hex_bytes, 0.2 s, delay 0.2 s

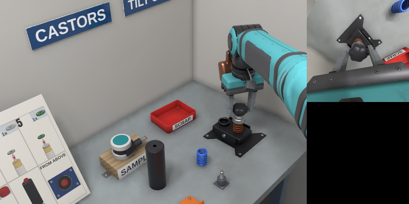R 222 609 845, 0 100 0, -97 0 -22, 55. Camera 722, -4 56 83, 100 7 0

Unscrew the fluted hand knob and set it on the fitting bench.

8098017FD7FF804D3180B
